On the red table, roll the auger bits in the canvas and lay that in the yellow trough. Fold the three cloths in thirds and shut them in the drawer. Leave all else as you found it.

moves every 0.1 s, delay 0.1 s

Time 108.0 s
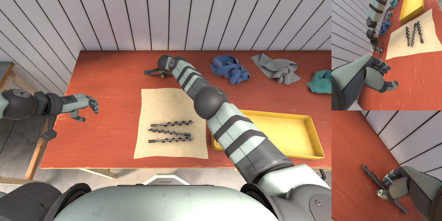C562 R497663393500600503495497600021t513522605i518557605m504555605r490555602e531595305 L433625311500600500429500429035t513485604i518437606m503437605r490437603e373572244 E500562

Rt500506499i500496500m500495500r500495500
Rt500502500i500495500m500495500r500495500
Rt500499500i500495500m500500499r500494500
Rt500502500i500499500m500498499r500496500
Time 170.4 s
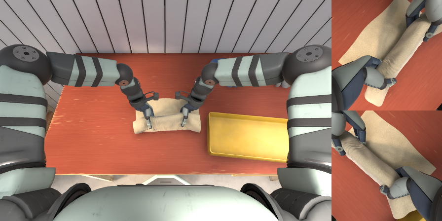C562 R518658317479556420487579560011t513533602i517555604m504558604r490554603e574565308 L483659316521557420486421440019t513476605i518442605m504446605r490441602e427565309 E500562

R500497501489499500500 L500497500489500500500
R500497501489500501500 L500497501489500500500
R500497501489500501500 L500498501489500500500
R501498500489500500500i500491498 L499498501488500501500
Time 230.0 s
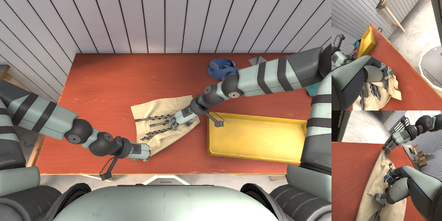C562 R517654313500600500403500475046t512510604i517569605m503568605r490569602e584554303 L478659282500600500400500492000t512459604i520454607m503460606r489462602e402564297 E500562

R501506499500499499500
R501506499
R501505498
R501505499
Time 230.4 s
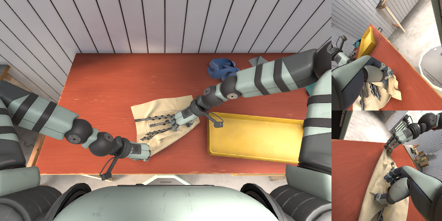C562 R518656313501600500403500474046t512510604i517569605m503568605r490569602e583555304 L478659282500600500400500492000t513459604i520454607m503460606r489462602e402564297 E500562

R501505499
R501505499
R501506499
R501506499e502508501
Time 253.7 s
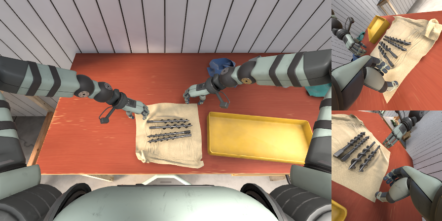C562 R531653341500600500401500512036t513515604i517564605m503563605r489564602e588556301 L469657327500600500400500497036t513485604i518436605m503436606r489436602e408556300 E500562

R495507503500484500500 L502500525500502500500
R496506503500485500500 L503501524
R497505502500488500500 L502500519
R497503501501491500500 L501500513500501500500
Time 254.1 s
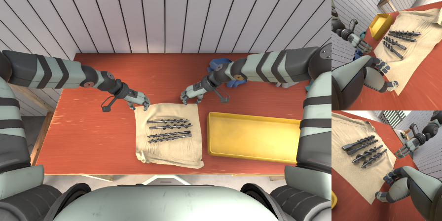C562 R529655342500600500400500491036t513515604i517564605m503563605r489564602e582558304 L470657337500600500400500499036t513485604i518436605m503436606r489436602e413558302 E500562

R498502500501495501500 L500499508
hold
R500499499500499500500
hold
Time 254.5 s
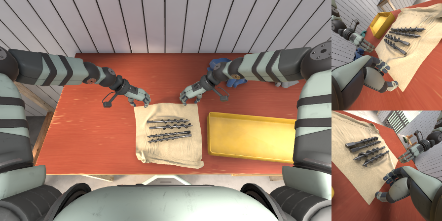C562 R529656343499600500401499486036t513515604i517564605m503563605r489564602e581559305 L470657339500600500400500500036t513485604i518436605m503436606r489436602e414558303 E500562

hold
R501501499 L500501499
R501503499 L500504499
R501505500 L500505500
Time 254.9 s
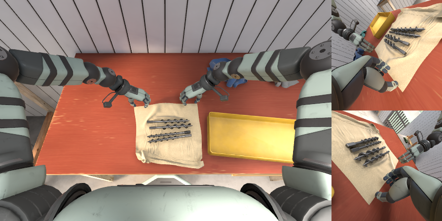C562 R529657343500600500401500486036t513515604i517564605m503563605r489564602e580560306 L470658339500600500400500500036t513485604i518436605m503436606r489436602e414559304 E500562

R501505500 L500506500
R501505499 L500505500
R500505499 L500505499
R500505500500501499500 L500505499
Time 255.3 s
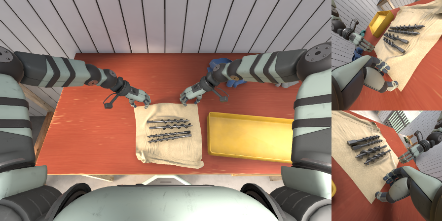C562 R529659343500600500401500486036t513515604i517564605m503563605r489564602e580561306 L470660340500600500400500500036t513485604i518436605m503436606r489436602e415560304 E500562

R501505500 L500505500
R501505500 L500505501
R501505500 L500505500
R500504499 L500505499
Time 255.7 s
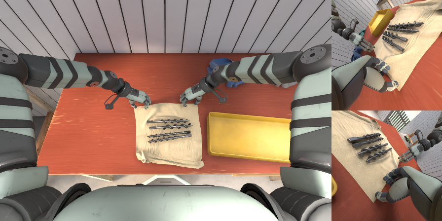C562 R530662344501600500401501487036t513515604i517564605m503563605r489564602e579563307 L470663340500600500400500500036t513485604i518436605m503436606r489436602e416562305 E500562

R500503499 L500503499
L500501499
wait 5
L500498499
hold
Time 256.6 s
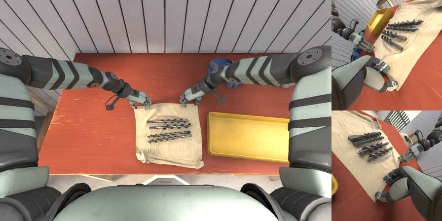C562 R530663344501600500401501487036t513515604i517564605m503563605r489564602e579564307 L470664340500600500400500500036t513485604i518436605m503436606r489436602e416563305 E500562

hold
hold
L500500499
R500501499 L500502499
R500503499 L500503499
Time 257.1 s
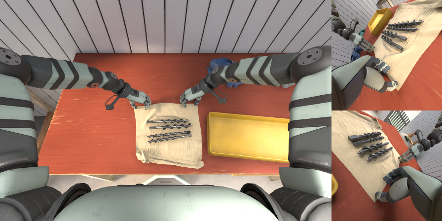C562 R530663344501600500401501487036t513515604i517564605m503563605r489564602e579564307 L470664340500600500400500500036t513485604i518436605m503436606r489436602e416563305 E500562

R500503499 L500503499
R500503499 L500503499
R500503499 Lt499501500
R500503499
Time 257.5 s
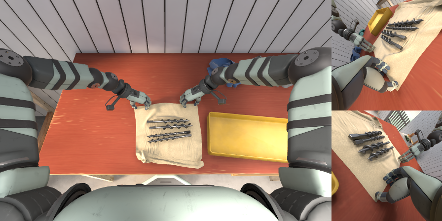C562 R530664344500600501401501487036t513515604i517564605m503563605r489564602e578565307 L470664341500600500400500500036t513485604i518436605m504437605r489436602e416564306 E500562

R500504499 L499503499
R501504499499500500500t499501500m500501501
Ri500500501
hold
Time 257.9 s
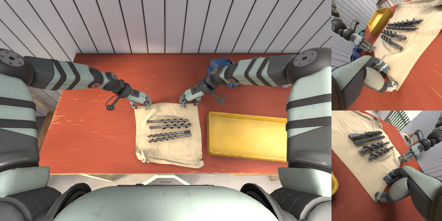C562 R529664345500600500401500487036t513514604i517563605m503563605r489564602e578566308 L470664341500600500400500500036t513485604i518436605m504436605r489436602e416564306 E500562

Rm500502501
hold
Rt500503500i500497500m500498500r500496500 L500503499t500497500i500502500m500503500r500504500
R500503498t500505500i500494500m500495500r500494500 Lt500495500i500504500m500505500r500506500
R499503498 L501503499
Rt500505500i500494500m500495500r500494500 Li500504500m500504500r500506500
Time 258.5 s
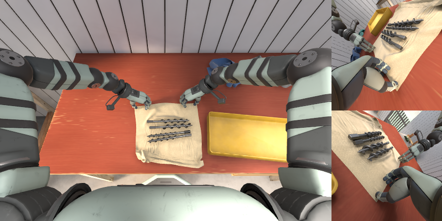C562 R529664344500600500401500487031t512517604i517561606m503560605r489560602e578566308 L470664341500600500400500500032t513483604i518439605m504439605r489440602e417564306 E500562

R500503499t500504500i500494500m500495500r500494500 L502503498t500496500i500504500m500505500r500506500
Rt500504500i500493500m500495500r500494500 Lt500496500i500504500r500506500
R500503499t500504500i500493499m500495500r500494500 L502503498t500496500i500504500m500505500r500506500
Rt500505500i500492499m500495500r500494500 Lt500495500i500504500m500505500r500506500
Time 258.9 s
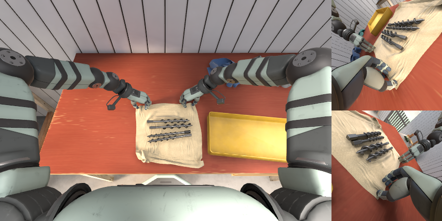C562 R528664344500600500401500487022t513521605i518556606m504555605r489553603e578566308 L471664341500600500400500500025t512481605i518443605m504443605r489447602e417564306 E500562

R501503498t500505500i500492499m500495500r500494500 L501503498t500495500i500504500m500505500r500506500
R501503498t500505500m500495500r500494500 L501503498t500495500i500504500m500505500r500506500
R501503498t500505500i500493500m500495500r500494499 L501503498t500495500i500504500m500505500r500506500
R501503498t500505500i500498499m500495500r500494499 L501503498t500494500i500504500m500505500r500506500
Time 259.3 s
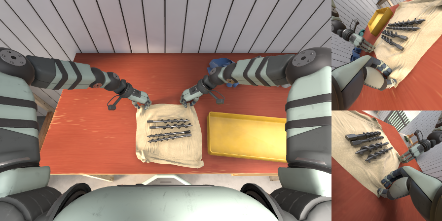C562 R527664344500600500401500487011t513526605i518551606m504549605r489546603e578566308 L472664341500600500400500500017t512477605i518448605m504447605r489454603e417564306 E500562

R501503498t500505500m500494500r500494500 L501503498t500494500i500504500m500506500r500506499
R501503498t500505500m500494500r500495500 Lt500494500i500504500m500506500r500505499
R501503499t500505500m500494500 L500504498t500494500i500505500m500500499
Rt500506499m500499499 Lt500494500i500505500
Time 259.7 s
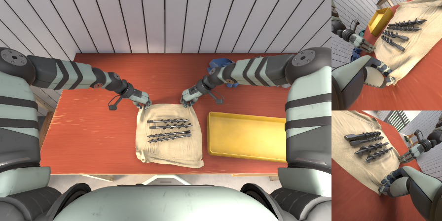C562 R527664344500600500401500487003t513532605i518549605m503544606r489539602e577565308 L473664341500600500400500500006t512470605i518452605m503451606r489461602e418564306 E500562

Rt500506500i500501500m500501499 L498503499t500494500i500505500m500499500
Rt500506499 Lt501494499i500505499
Rt500506499 L500503499t501493499i500506498m500499500
Rt500508497i500497499m500497499r500504500 Lt500492499i500506498
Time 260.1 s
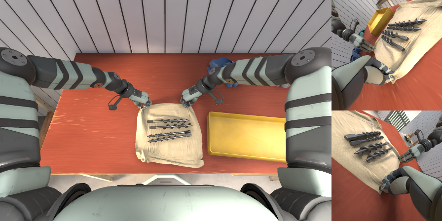C562 R527664344500600500401500487000t513536605i518551605m503545605r489538602e577565308 L472664341500600500400500500001t512467605i518456606m503450605r489462602e418564307 E500562

Rt502523489i499488496m501492497 Lt502484494i499509497m500504499r500497500
R500503498t505534478i499480491m501488494 Lt504469484i497517492m500509497
Rt506537474i499478489m501487493 Lt507457472i496526486m501514494r500499500
Li496527485m501513494
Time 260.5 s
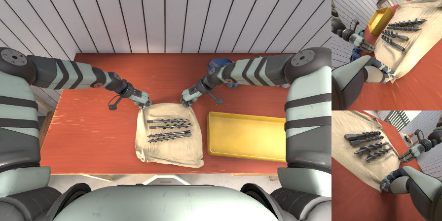C562 R527664344500600500401500487000t513538604i517549605m504544605r489542602e577566308 L473664341500600500400500500000t510462604i519456606m503452605r489460602e418564306 E500562

Lt509461475r500502500
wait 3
Li496527485
hold
hold
R502500500 L498500499
R501497501 L497498500500500500500
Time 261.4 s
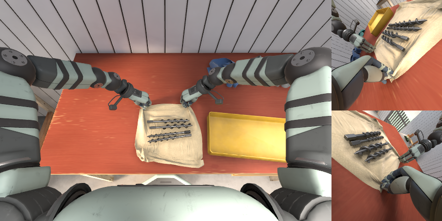C562 R527664344500600500401500487000t513539604i517549605m503544605r489542602e577565308 L473664341500600500400500500000t510460604i519456606m504451605r489462602e418564306 E500562

R499495503500502500500 L496496504
R497493506 L494494507
R496495508500502500500 L493495509
R494497509 L492497510
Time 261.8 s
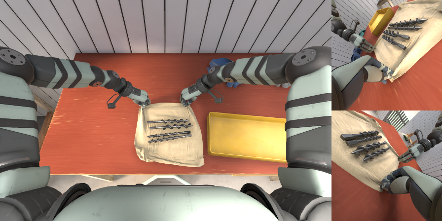C562 R526662346500600500401500488000t513539604i518549605m503544605r489542602e576565308 L471663343500600500400500501000t510459604i519456606m504451605r489462602e417563306 E500562

R494499509500502500500 L492499510
R494498510 L492499511
R494499510 L492499511
R494499509500501499500 L492499511
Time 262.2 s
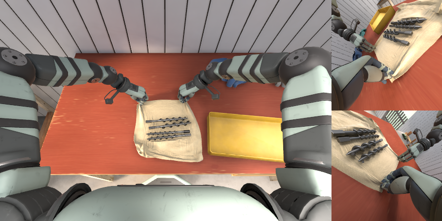C562 R523662350500600500400500490000t513539604i518549605m503544605r489542602e573567309 L468662347500600500400500501000t510459604i519456606m504451605r489462602e418564306 E500562

R494499509500502499500 L492499511
R494498509501502500500 L492499511
R494499509501502500500 L492499511
R494499509 L492499511
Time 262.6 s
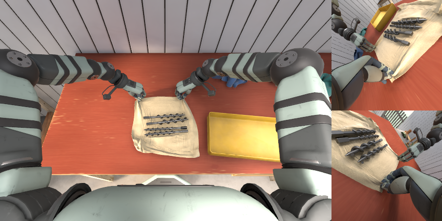C562 R520661354500600500400500492000t513539604i518549605m503544605r489542602e570568310 L465662352500600500400500501000t510459604i519456606m504451605r489462602e419566307 E500562

R494499510500502500500 L493499511
R495498509 L493498511
R495498509500502500500 L492498511
R494499509 L492498510
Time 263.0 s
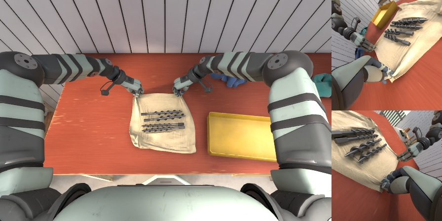C562 R518661358500600500400500494000t513539604i518549605m503544605r489542602e566571311 L463661357500600500400500501000t510459604i519456606m504451605r489462602e420568307 E500562

R494499508 L493499509
R495499507500501500500 L494499509
R497499505 L495499507
R499499504500501500500 L497499505
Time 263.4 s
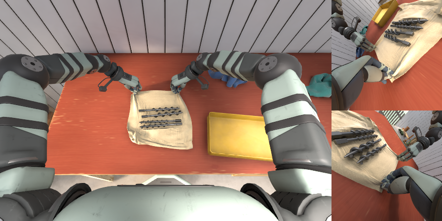C562 R515661362500600499400500496000t513539604i518549605m503544605r489542602e563573311 L460661361500600500400500500000t510459604i519456606m504451605r489462602e422571308 E500562

L498499502
R500499499
hold
hold
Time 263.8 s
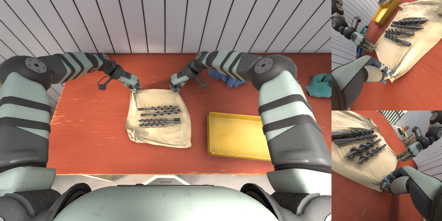C562 R515661363500600499400500496000t513539604i518549605m503544605r489542602e562574311 L460661362500600500400500501000t510459604i519456606m504451605r489462602e422571308 E500562

R501496497502501500500 L499496497502500500500
R502492495504501500500 L500492495503500500500
R502488492505501500500 L500488492505499500500
R502486489506501500500 L500486489506499501500
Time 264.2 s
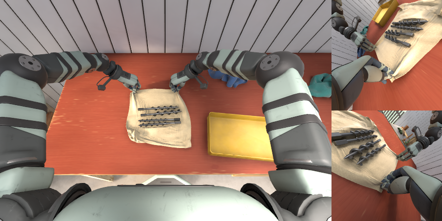C562 R515658361500600504400500497000t513539604i518549605m503544605r489542602e566569310 L460659360501600504400500500000t510459604i519456606m504451605r489462602e420567307 E500562

R502485488507501500500 L500485488507500501500
R502485488507501500500 L500485487507500500500
R502487487507501500500 L500487487507500500500
R502488486507500499500 L500488486507500500500
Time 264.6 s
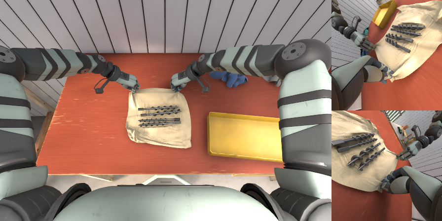C562 R515653357500599514400500499000t513539604i518549605m503544605r489542602e571560309 L460653356500599513400500500000t510459604i519456606m504451605r489462602e414558303 E500562

R502490485508500499500 L500489485508500500500e486488490
R502490484508500500500e514489494 L500490483508499500500e485489489
R502491483508501500500 L500491482508499500500e486490489
R502492483508500500500 L500492482508500501500e487491489
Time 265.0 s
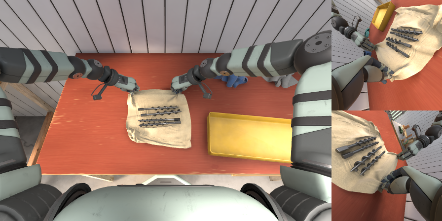C562 R515649352500597524400501499000t513539604i518549605m503544605r489542602e577554306 L461650350500597524400500500000t510459604i519456606m504451605r489462602e408553299 E500562

R503494482508500500500 L500493483508500501500e488494490
R503495482509500500500 L500494482509500500500e489494490
R502496482509500500500 L501495482509500500500t509463475e489495490
R502497481509500500500 L500496481509500500500
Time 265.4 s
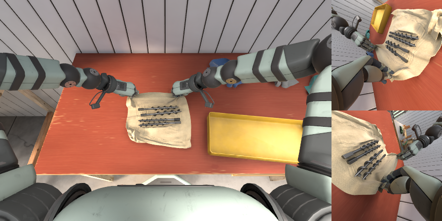C562 R516647345500593536400501499000t513539604i518549605m503544605r489542602e581551303 L461647344500594535400500500000t510459604i519456606m504450605r489462602e403550294 E500562

R503498481508500500500 L500498481509500500500
R503499481508500500500 L500500481509499500500
R502501482509501499500 L501501481509499500500
R502503482509501499500 L501501481509500500500
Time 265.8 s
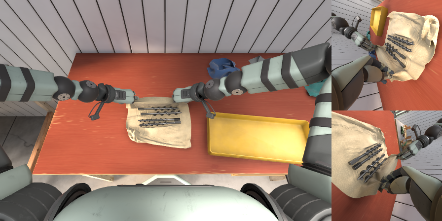C562 R516646338501588547400501499000t513539604i518550605m503544605r489542602e584550302 L461647337500588547400500500000t510459604i519456606m504450605r489462602e398551290 E500562

R503503481509500500500 L500502481509500500500
R503503481509500500500 L500502481509500500500
R502503483508500500500 L501503482508500500500
R502503485507500500500 L500502485507500501500
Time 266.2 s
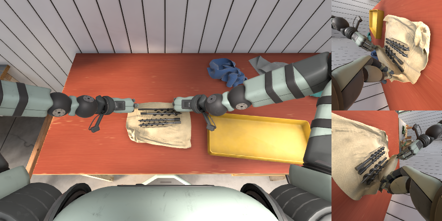C562 R516647332501582557400501499000t513539604i518550605m503544605r489542602e588554301 L462648331501582557400500501000t510459604i519456606m504450605r489462602e393554287 E500562

R502502488505500500500 L500502488506499501500
R502501491504500500500 L500501491504499500500
R502501494
L499500498501500500500
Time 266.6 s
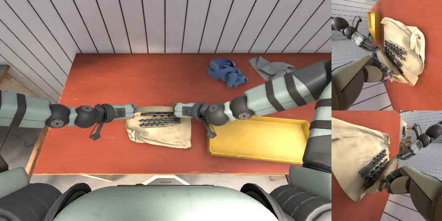C562 R517648328500579562400501499000t513539604i518550605m503544605r489542602e589557301 L462648327500579561400500500000t510459604i519456606m504450605r489462602e391557286 E500562

hold
hold
R501500497 L500499497
R501501495 L500500495
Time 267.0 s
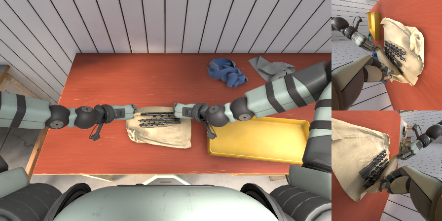C562 R517648328500579562400501499000t513539604i518550605m503544605r489542602e590557301 L462649327500579561400500501000t510459604i519456606m504450605r489462602e391557285 E500562

R502501493 L500500493
R502501492 L500501491
R502502491499500500500 L500501490499500500500
R502502490 L500501491
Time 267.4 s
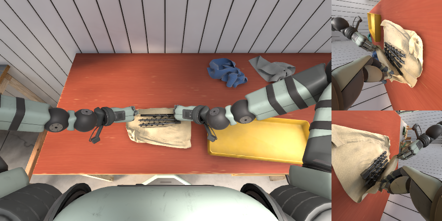C562 R517649325500579561400501499000t513539604i518550605m503544605r489542602e590558301 L462649324500579561400500501000t510459604i519456606m504450605r489462602e390558285 E500562

R501501490499500500500 L500501491
R501501491 L500501490499499501500
R502502491499500500500 L499501490
R502502491 L500501491
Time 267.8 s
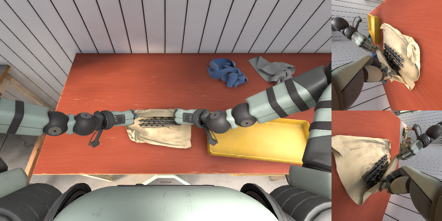C562 R517649322500580560400501499000t513539604i518550605m503544605r489542602e591559300 L462650321500580560400500500000t510459604i519456606m504450605r489462602e390559284 E500562

R502501491499501500500 L500501491
R502501492 L500501492499500500500
R501501494499500500500e503503499 L499500493
R501501495 L499500495
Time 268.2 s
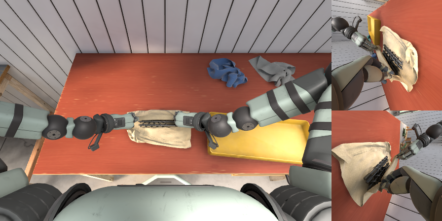C562 R517650319500581559400501499000t513539604i518550605m503544605r489542602e592560300 L462650318500581559400500501000t510459604i519456606m504450605r489462602e389559283 E500562

L500500497
hold
hold
hold
R501500498 L499500498
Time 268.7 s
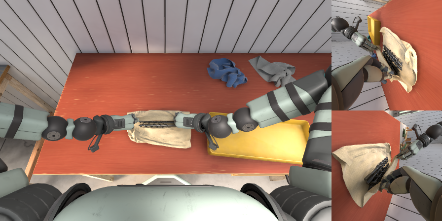C562 R517650319500581559400501499000t513539604i518550605m503544605r489542602e592560300 L463650317500581559400500500000t510459604i519456606m504450605r489462602e389560283 E500562

R502502497 L499501497
R502503496 L499503496499499500500
R502504495499500499500 L500504495
R501504495 L500504495
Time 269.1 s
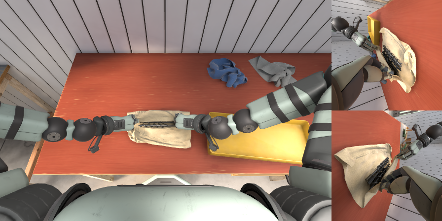C562 R517651317500581558400501499000t513539604i518550605m503544605r489542602e592561300 L463652316500581558400500500000t510459604i519456606m504450605r489462602e389561284 E500562

R501504495499501500500 L499504494499500500500
R502504495499501500500 L499504495
R502505494499500500500 L499503495499500500500
R502505495499500500500 L500504495
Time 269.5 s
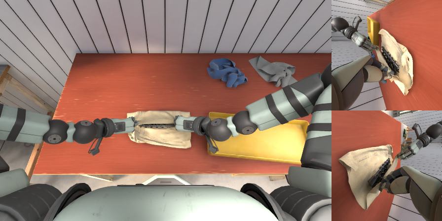C562 R517653316501582557400501499000t513539604i518550605m503544605r489542602e592563301 L463653314500582557400500500000t510459604i519456606m504450605r489462602e389562284 E500562

R502505495499500500500 L500504495499499501500
R502505496 L499505496
R502505496499500500500 L499505496499500500500
R502506496 L499505496499500500500
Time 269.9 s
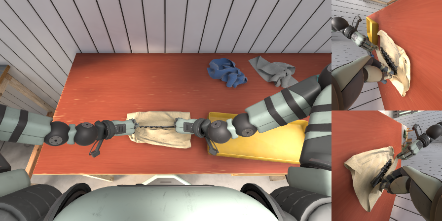C562 R517655314500583556400501499000t513539604i518550605m503544605r489542602e592565301 L463655313500583556400500500000t510459604i519456606m504450605r489462602e389563284 E500562

R501506496 L499505496
R501506496 L499505497
R501506497499500499500 L499505497
R502506497 L500506497499499500500
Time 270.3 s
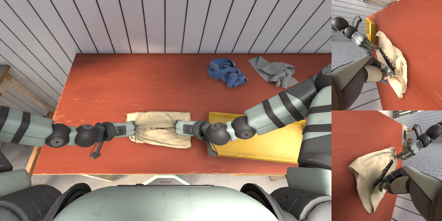C562 R517657313500583555400501499000t513539604i518550605m503544605r489542602e592567301 L463657312500583556400500500000t510459604i519456606m504450605r489462602e389565285 E500562

R502506497 L499506497
R502506497 L499505497
R502505497 L499504497
R501504498499501500500 L499503498
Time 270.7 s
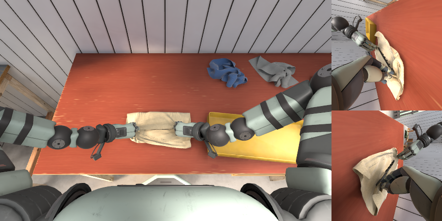C562 R518659312501583555400502499000t513539604i518550605m503544605r489542602e592569301 L463660311500584555400500500000t510459604i519456606m504450605r489462602e390567286 E500562

L499502499
R501501499500500500500
hold
hold
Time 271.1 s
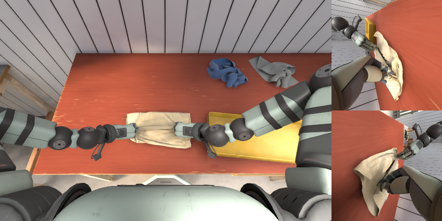C562 R517660312501584555400501499000t513539604i518550605m503544605r489542602e591569302 L463660311500584555400500500000t510459604i519456606m504450605r489462602e390568286 E500562

R501500499 L500499499500500500500
hold
L500500499
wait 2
Rt504527482i499484492m501492495r500503501 Lt507472483i497520490m499510495r500496501
Rt501504496i500497498m500504499r500511501 Lt504496496i498503497m499500498r499487501
